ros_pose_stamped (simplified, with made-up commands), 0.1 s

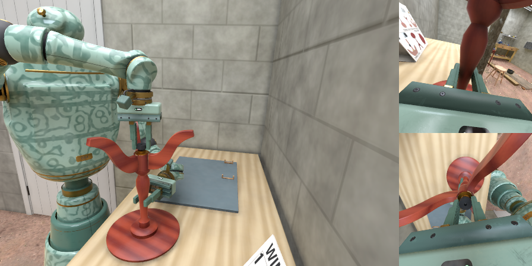R 496 50 304, 0 0 -100, -68 -74 0, 27. L 499 42 125, 37 -93 0, -93 -37 1, 27. Base. Camera 993 -247 505, -65 71 -27, 73 69 4
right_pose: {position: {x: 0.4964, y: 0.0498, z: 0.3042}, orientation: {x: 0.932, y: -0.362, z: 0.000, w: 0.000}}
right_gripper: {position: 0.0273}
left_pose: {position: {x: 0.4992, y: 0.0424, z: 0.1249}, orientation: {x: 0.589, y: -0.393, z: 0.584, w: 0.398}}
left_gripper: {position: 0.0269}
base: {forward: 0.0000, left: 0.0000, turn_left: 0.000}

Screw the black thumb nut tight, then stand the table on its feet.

right_pose: {position: {x: 0.4962, y: 0.0501, z: 0.3049}, orientation: {x: 0.839, y: -0.544, z: 0.000, w: 0.001}}
right_gripper: {position: 0.0195}
left_pose: {position: {x: 0.4994, y: 0.0424, z: 0.1244}, orientation: {x: 0.588, y: -0.394, z: 0.584, w: 0.397}}
left_gripper: {position: 0.0000}
base: {forward: -0.0001, left: 0.0001, turn_left: 0.000}
